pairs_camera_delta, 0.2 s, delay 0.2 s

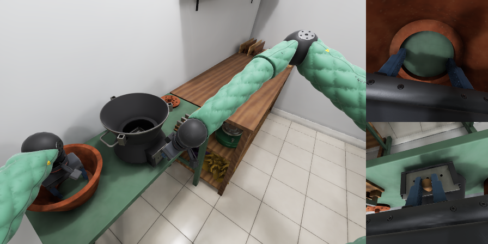R -65 123 659, -45 43 78, -60 50 -63, 19. L -398 228 591, -5 75 66, -61 50 -62, 80. Base. Camera 595, 6 -75 -66

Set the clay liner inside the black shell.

R: position x=+0 y=+0 z=+0 grip=+15 | L: position x=+0 y=+0 z=-1 rotation rx=+0.0 ry=+0.0 rz=+0.1 grip=+15 | base forward=+0 left=+0 turn_left=+0.0
